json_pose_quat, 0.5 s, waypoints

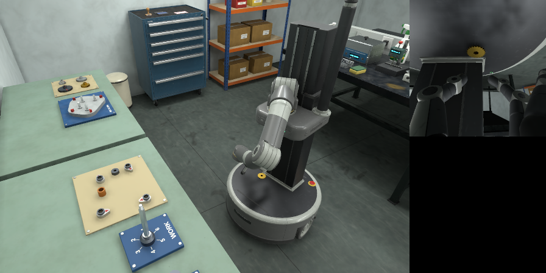R 30 -99 367, -69 4 -72, -8 -100 2, 46, tips 0 -36 176, 30 125 157, 0 33 178, -30 125 156. Base. Camera 1176 678 1551, -54 -62 -58, -75 66 -1
{"arm": {"position": [0.030, -0.099, 0.367], "rotation": [0.005, -0.927, 0.042, 0.374], "gripper": 0.046, "thumb": [0.000, -0.036, 0.176], "index": [0.030, 0.125, 0.157], "middle": [0.000, 0.033, 0.178], "ring": [-0.030, 0.125, 0.156]}, "base": [0.000, 0.000, 0.000]}

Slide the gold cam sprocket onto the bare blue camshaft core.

{"arm": {"position": [0.019, -0.094, 0.292], "rotation": [0.003, -0.926, 0.037, 0.375], "middle": [0.000, 0.034, 0.178]}}
